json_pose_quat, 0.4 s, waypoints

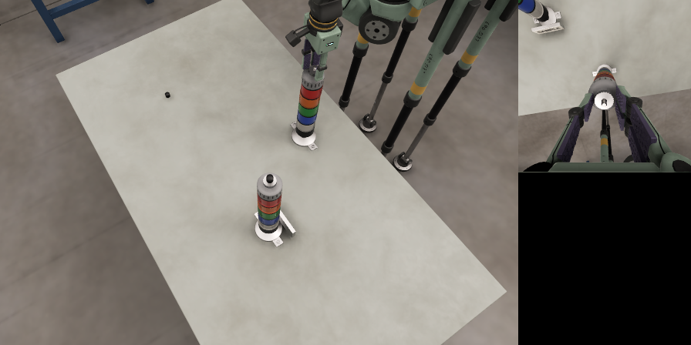R 516 64 326, 1 0 -100, -18 -98 0, 36. Base. Camera 1010 578 1117, -24 -38 -89, -84 55 -1
{"arm": {"position": [0.516, 0.064, 0.326], "rotation": [0.000, 0.996, -0.091, 0.003], "gripper": 0.036}, "base": [0.000, 0.000, 0.000]}

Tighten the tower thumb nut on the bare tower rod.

{"arm": {"position": [0.516, 0.065, 0.325], "rotation": [0.000, 0.955, 0.298, 0.000]}}
